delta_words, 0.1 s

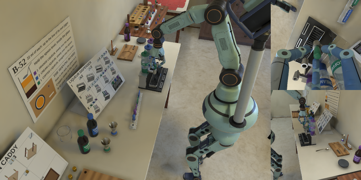R 140 908 1221, -2 100 -1, -96 -1 27, 31, tips 0 -23 146, 20 12 146, -21 12 147. Base. Camera 1094, 0 68 73, 100 0 0

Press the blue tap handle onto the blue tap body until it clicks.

R up 5 near 1 open 1t500500500i500500500m500500500
